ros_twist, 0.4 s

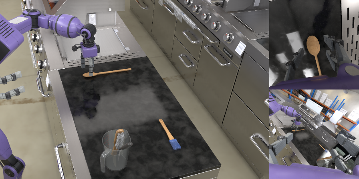R 382 -72 446, 21 97 -15, 95 -16 28, 128. L 290 596 48, -1 0 -100, -69 72 0, 74. Camera 1158 -778 1190, -30 72 -62, 90 43 6

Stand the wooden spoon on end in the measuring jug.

right_twist: {linear: {x: 0.000, y: 0.000, z: 0.000}, angular: {x: 0.00, y: 0.00, z: 0.00}}
right_gripper: {position: 0.128}
left_twist: {linear: {x: 0.005, y: -0.006, z: -0.053}, angular: {x: -0.01, y: -0.02, z: 0.00}}
left_gripper: {position: 0.074}
